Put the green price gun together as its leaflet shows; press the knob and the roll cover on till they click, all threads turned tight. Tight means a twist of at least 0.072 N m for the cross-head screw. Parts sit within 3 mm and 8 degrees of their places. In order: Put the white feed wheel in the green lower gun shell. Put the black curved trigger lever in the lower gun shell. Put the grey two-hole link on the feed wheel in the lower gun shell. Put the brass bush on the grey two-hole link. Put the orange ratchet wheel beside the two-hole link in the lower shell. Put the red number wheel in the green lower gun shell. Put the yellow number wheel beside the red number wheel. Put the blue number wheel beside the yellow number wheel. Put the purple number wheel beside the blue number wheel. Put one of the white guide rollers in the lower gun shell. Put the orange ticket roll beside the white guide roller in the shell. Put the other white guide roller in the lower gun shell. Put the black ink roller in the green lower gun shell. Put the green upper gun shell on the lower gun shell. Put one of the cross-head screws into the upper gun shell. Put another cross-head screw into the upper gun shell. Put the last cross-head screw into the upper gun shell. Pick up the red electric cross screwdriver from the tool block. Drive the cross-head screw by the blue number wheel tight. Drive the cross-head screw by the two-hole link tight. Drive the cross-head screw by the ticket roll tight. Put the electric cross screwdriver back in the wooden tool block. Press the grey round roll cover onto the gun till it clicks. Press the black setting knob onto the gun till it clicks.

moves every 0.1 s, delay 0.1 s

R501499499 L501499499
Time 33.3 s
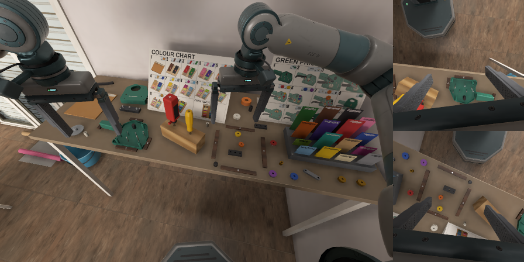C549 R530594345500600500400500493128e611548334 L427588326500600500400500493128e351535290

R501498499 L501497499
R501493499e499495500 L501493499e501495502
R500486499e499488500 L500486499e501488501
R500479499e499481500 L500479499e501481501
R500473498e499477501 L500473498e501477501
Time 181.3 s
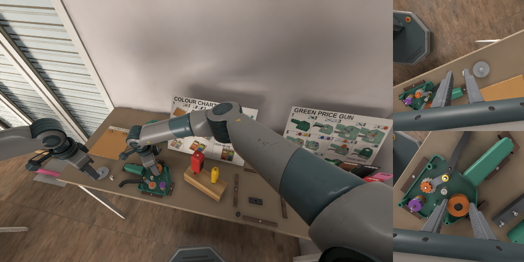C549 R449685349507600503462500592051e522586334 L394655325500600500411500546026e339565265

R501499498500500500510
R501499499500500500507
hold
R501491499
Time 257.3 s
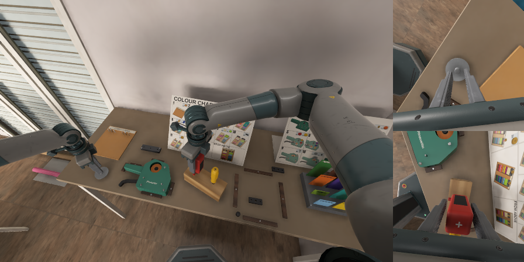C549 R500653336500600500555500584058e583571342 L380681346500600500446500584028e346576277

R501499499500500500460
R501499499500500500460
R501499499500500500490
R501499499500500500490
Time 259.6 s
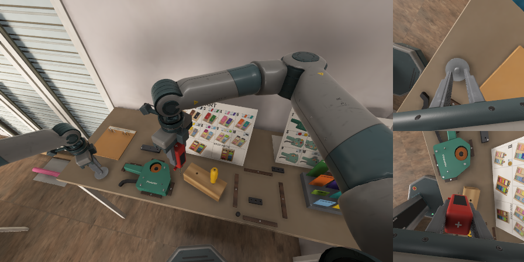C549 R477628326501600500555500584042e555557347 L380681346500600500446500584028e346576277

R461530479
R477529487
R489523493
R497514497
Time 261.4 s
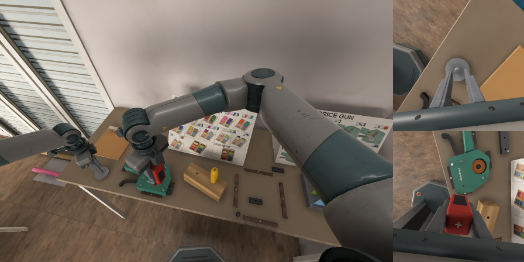C549 R463641319500600500555500584042e544565345 L381681346500600500446500584028e346576277

R501503499
R501502499
R501502499
hold
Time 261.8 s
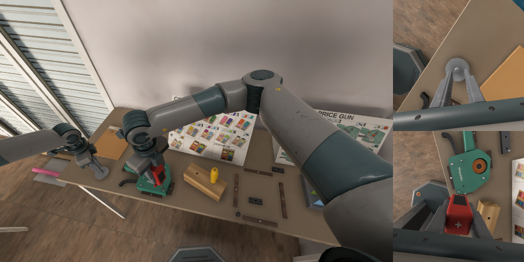C549 R463643319500600500555500584042e544566345 L381681346500600500446500584028e346576277

R501500499
R502501499
hold
hold
R501502499500501500500
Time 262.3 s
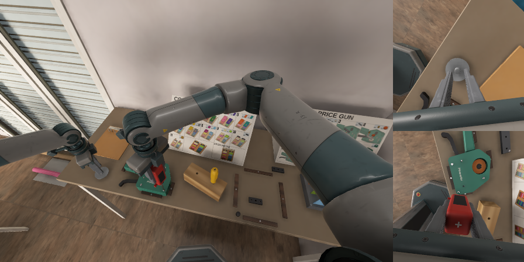C549 R463643319500600500555500584042e544566345 L381681346500600500446500584028e346576277

hold
R501503499
hold
hold
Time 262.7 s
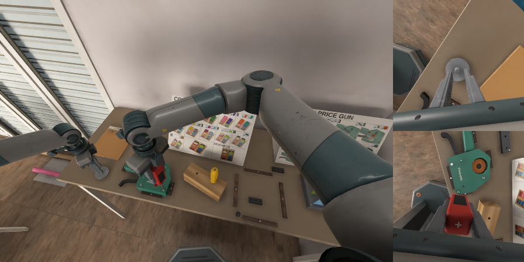C549 R463643320500600500555500583042e543566345 L380681346500600500446500584028e346576277

R502504499
hold
R502505499
hold
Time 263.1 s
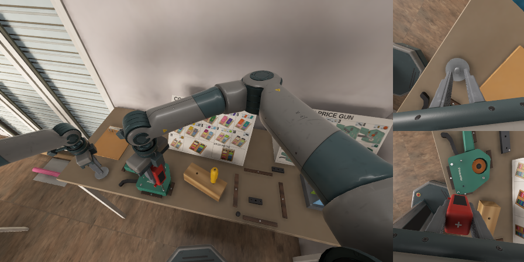C549 R463643320500600500555500583042e543567345 L380681346500600500446500584028e346576277

hold
R501505499
hold
hold
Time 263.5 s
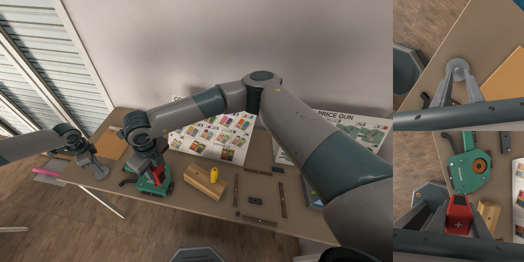C549 R463643320500600500555500583042e543567345 L380681346500600500446500584028e346576277

R502505499
hold
R502505499
hold
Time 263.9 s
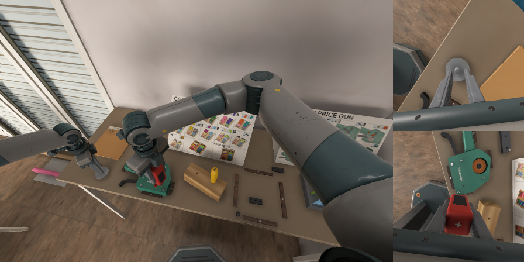C549 R463643320500600500555500583042e543567345 L380681346500600500446500584028e346576277

R502505499500501500500
hold
R501505499
hold
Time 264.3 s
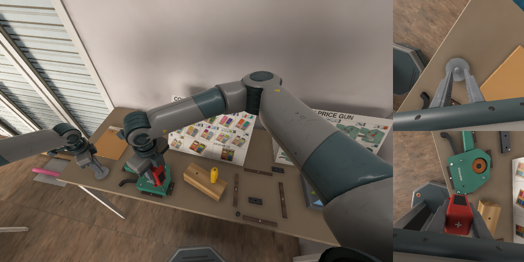C549 R463644320500600500556500583042e543567345 L380681346500600500446500584028e346576277

R502505499
R502505499
hold
R502506499
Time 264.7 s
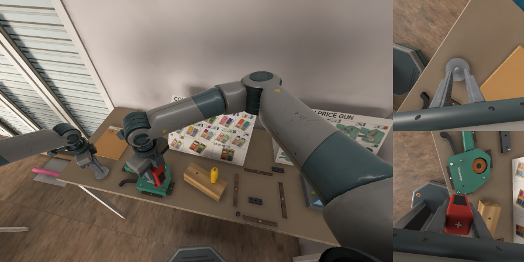C549 R463644320500600500556500583042e543567345 L380681346500600500446500584028e346576277

hold
hold
hold
hold
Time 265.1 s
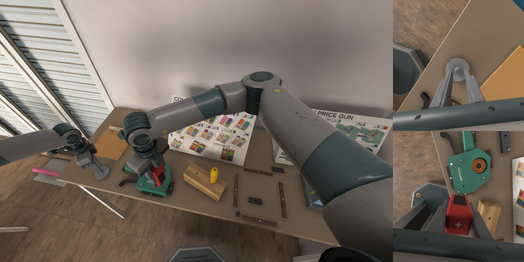C549 R463644320500600500556500583042e543567345 L380681346500600500446500584028e346576277

hold
hold
hold
hold
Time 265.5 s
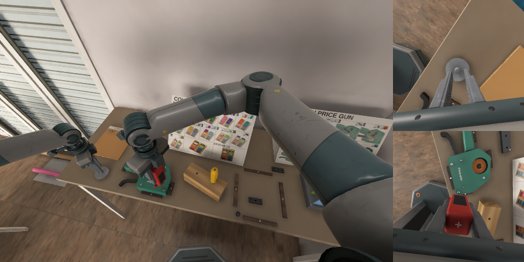C549 R463644320500600500555500583042e543567345 L380681346500600500446500584028e346576277

hold
R501498499500500500500
hold
hold
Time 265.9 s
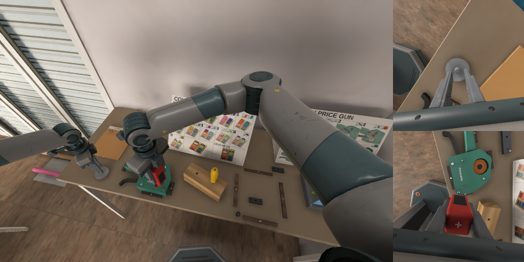C549 R463644319501600500553500585042e543567344 L381681346500600500446500584028e346576277

hold
hold
R502498499500496500500
R502498499500491500500
R501498499500491500500
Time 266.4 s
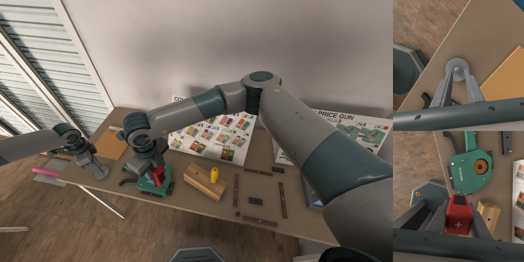C549 R463644319500600500552500586042e544567344 L381681346500600500446500584028e346576277

R501496499
R500487499
R496476500
R484468503
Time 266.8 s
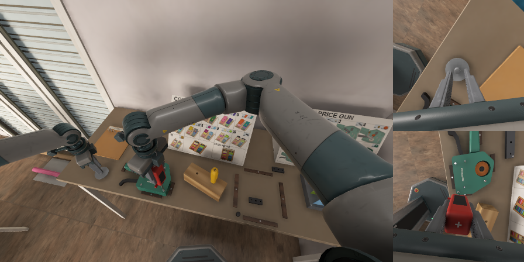C549 R463642319500600500546500589042e543565345 L381681346500600500446500584028e346576277

R470467506
R453475510
R442488511
R445505510
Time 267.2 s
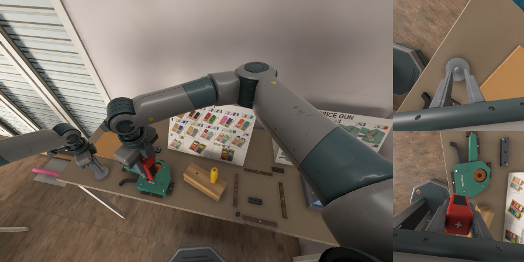C549 R451633322501600499546500589042e530560343 L380681346500600500446500584028e346576277

R457517509
R475522506
R488520503
R497512500
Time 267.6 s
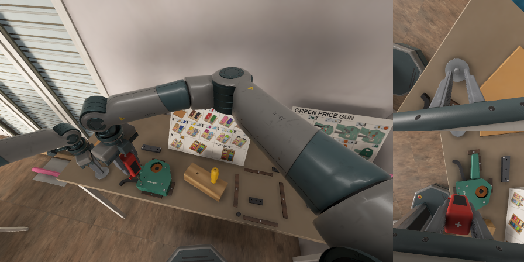C549 R438638325501600499546500589042e521563339 L381681346500600500446500584028e347576277

hold
hold
hold
R501499499
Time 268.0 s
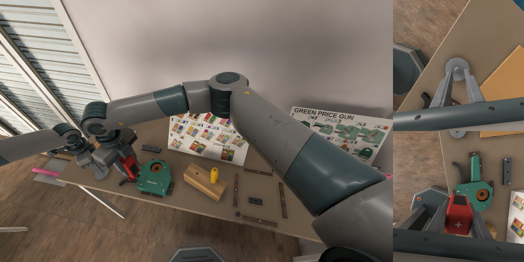C549 R437641325500600500546500589042e520564338 L381681346500600500446500584028e346576277

hold
R501500499
R500501500
R499503500
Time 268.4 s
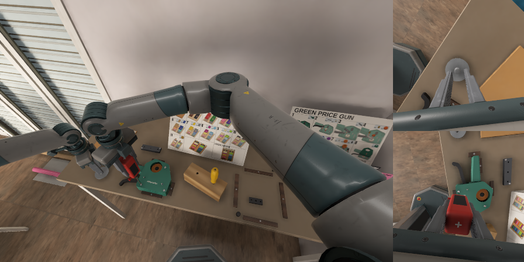C549 R437641325500600500546500589042e520565338 L381681346500600500446500584028e347576277

R499503499
R500503499
R501502499
R501501499500500501500
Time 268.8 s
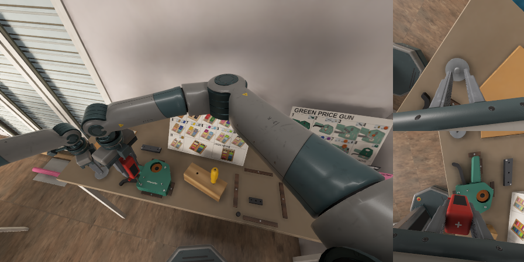C549 R436643325501600500546500589042e520565338 L381681346500600500446500584028e347576277

R501501499
R501501499
hold
R500502499
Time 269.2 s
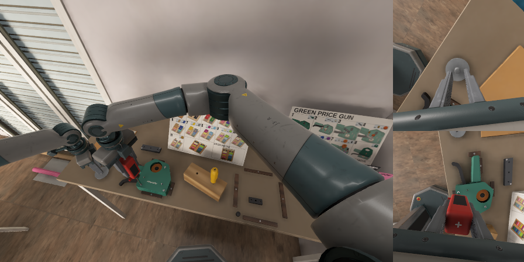C549 R436643326501600500546500589042e519566338 L381681346500600500446500584028e346576277

hold
hold
R501503499
hold
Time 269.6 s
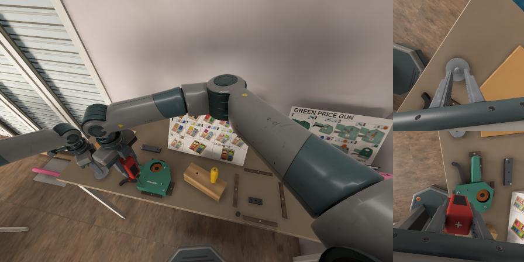C549 R436643326501600500546500589042e519566338 L381681346500600500446500584028e346576277

R501504499
hold
R500504499
R500505499
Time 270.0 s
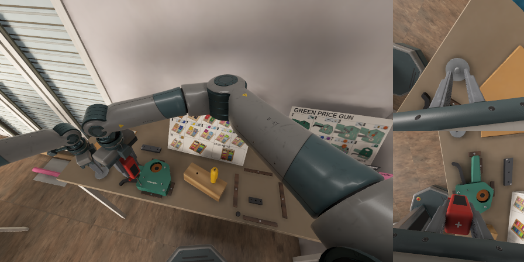C549 R436643326501600500546500589042e519566338 L381681346500600500446500584028e346576277

hold
hold
R501505499
R501505499500501501500
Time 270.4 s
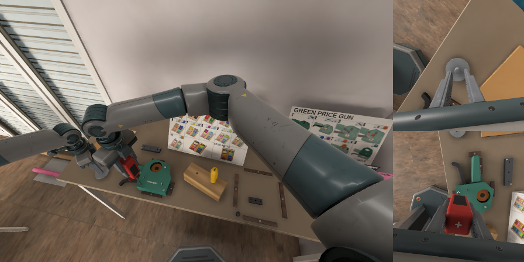C549 R436643326501600500546500589042e519566338 L380681346500600500446500584028e346576277

hold
hold
R501505499
hold
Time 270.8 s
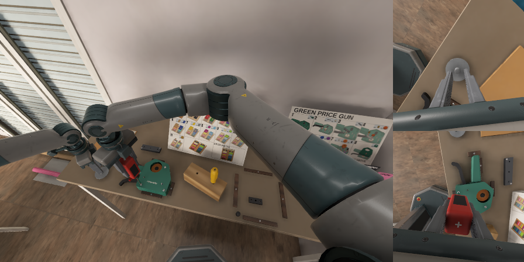C549 R436643326501600500547500588042e519566338 L381681346500600500446500584028e346576277

R501505499
hold
R501506499
hold
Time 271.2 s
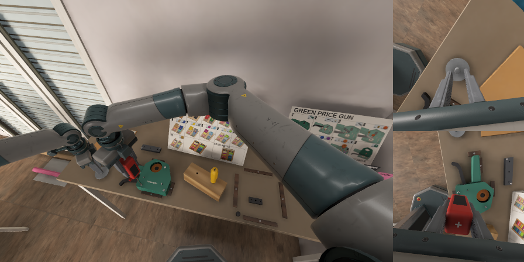C549 R436644326501600500547500588042e519566338 L381681346500600500446500584028e346576277

hold
hold
hold
R501506499
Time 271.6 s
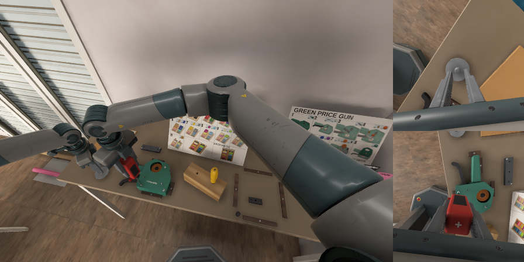C549 R436644326501600500547500588042e519566338 L380681346500600500446500584028e346576277

hold
hold
R501506499501501502500
hold
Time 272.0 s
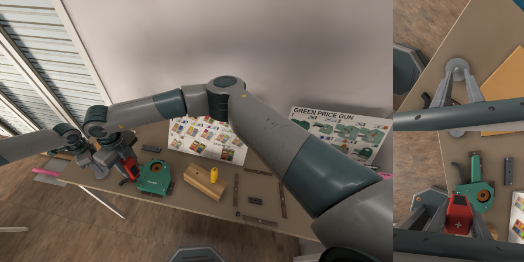C549 R436644326501600500547500588042e519566338 L380681346500600500446500584028e346576277

hold
R500505499500501501500
hold
R501498499500500500500
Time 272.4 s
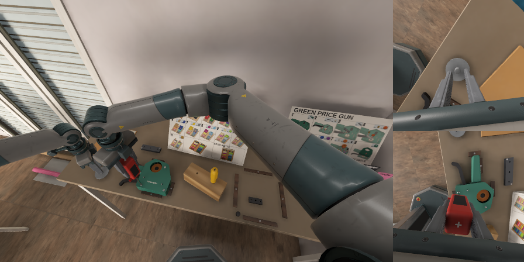C549 R436644326501600500546500589042e519566338 L380681346500600500446500584028e346576277

hold
hold
hold
hold
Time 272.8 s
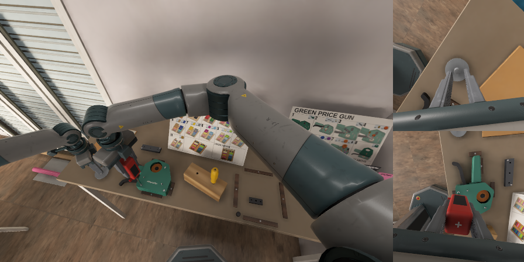C549 R436644325501600500545500589042e519566338 L381681346500600500446500584028e347576277

R501498499501496501500
R501498499500491502500
R501498499500491502500
R501496499
R501488500
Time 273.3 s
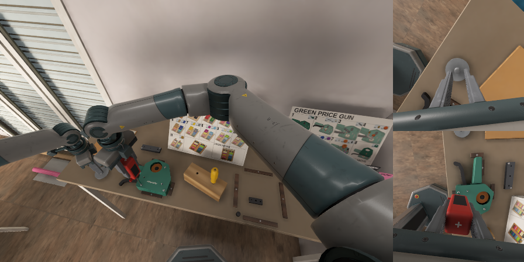C549 R436644325500600500538500593042e520566338 L381681346500600500446500584028e346576277

R503478501
R511470507
R521467515
R534471527
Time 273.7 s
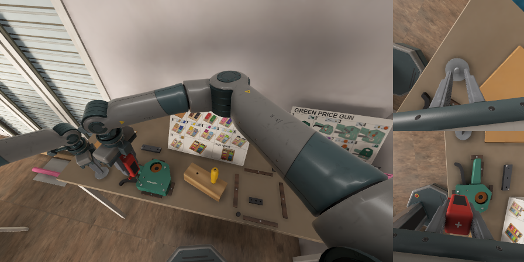C549 R438637327499600500537500593042e524561340 L381681346500600500446500584028e347576277

R544479535
R549491539
R547503538
R538515531
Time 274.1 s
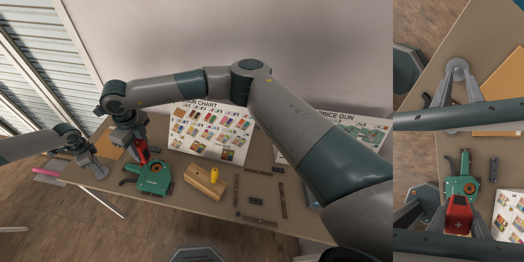C549 R451632339499600500537500593042e539558345 L381681346500600500446500584028e346576277

R527522522
R516521513
R508517506
hold
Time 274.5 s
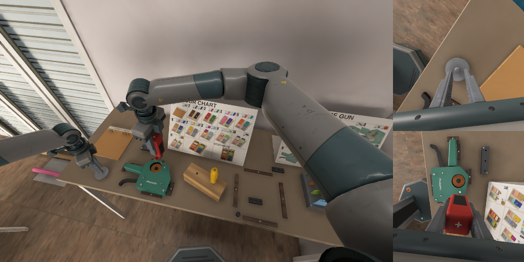C549 R460639347499600500537500593042e545562345 L380681345500600500446500584028e346576277

R502504499
hold
hold
hold
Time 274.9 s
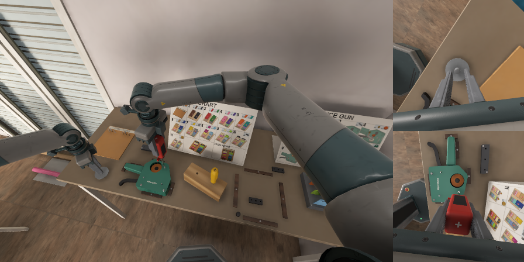C549 R460641347499600500537500593042e546563345 L381681346500600500446500584028e346576277

R501500500
R501502500
R501503500
R501503499
R501502498
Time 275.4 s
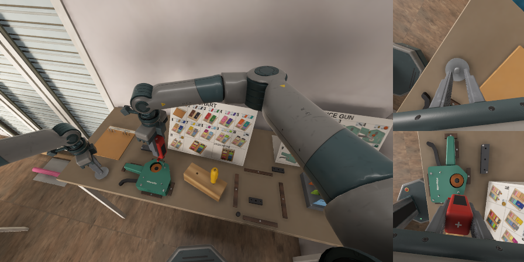C549 R460642347499600500537500593042e545564345 L381681346500600500446500584028e346576277

R501501498
R501501499
hold
R501501499
